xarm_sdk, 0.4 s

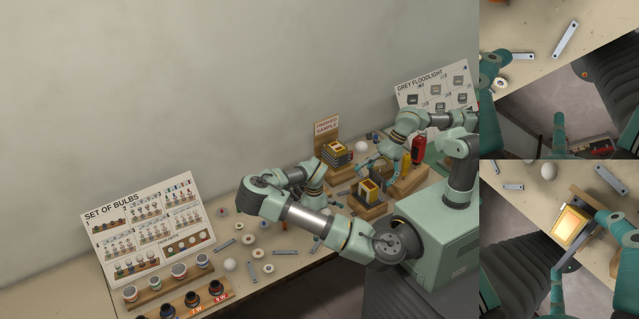R 443 -104 182, 5 50 -86, 2 -87 -50, 137, tips 0 -112 126, 53 26 149, -53 25 148. L 389 199 149, 0 0 -100, 0 -100 0, 142, tips 0 112 126, 61 -35 147, -62 -36 147. Base. Camera -520 795 1344, 72 -28 -63, -44 -89 -12
right.set_servo_cartesian([442.9, -104.0, 182.0, -149.9, -2.8, -0.6])
right.set_gripper_position(822)
right.move_thumb(0.0, -112.1, 126.3)
right.move_index(53.0, 25.8, 148.5)
right.move_middle(-53.3, 25.3, 147.9)
left.set_servo_cartesian([389.2, 199.5, 149.1, 179.9, 0.1, -0.2])
left.set_gripper_position(850)
left.move_thumb(0.0, 111.9, 126.2)
left.move_index(61.2, -35.2, 146.9)
left.move_middle(-61.6, -35.6, 146.6)
base.move(0.0, 0.0, 0.0)

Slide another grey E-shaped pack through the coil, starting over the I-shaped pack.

right.set_servo_cartesian([443.9, -101.7, 143.2, -150.0, -2.7, -0.5])
right.set_gripper_position(734)
right.move_index(31.6, 19.9, 148.0)
right.move_middle(-31.4, 19.9, 147.7)
left.set_servo_cartesian([389.3, 199.7, 149.1, 179.9, 0.1, -0.2])
left.move_thumb(0.0, 111.8, 126.2)
left.move_index(61.1, -35.1, 147.0)
left.move_middle(-62.3, -35.1, 146.5)
base.move(0.0, 0.1, 0.0)
